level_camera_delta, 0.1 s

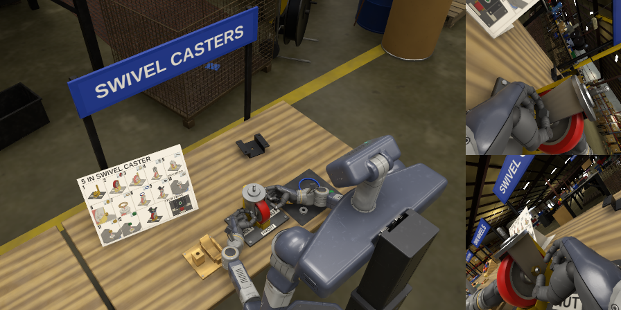R 126 1396 1076, -80 13 -59, -60 -17 78, 14, tips 17 26 106, 18 67 107, 6 44 74, -10 40 65, -21 39 59. L 67 1396 1025, 78 0 63, 61 -27 -75, 7, tips 18 -31 107, 19 -61 108, 6 -45 63, -10 -43 56, -22 -42 51. Base. Camera 1472, -1 72 70, 100 1 0

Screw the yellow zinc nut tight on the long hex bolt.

R492502496535504508501t500500500i499502500m500500500r500500500l500500500 L500500500500500500493t500495498i500507496m500500500r500500501l500500500
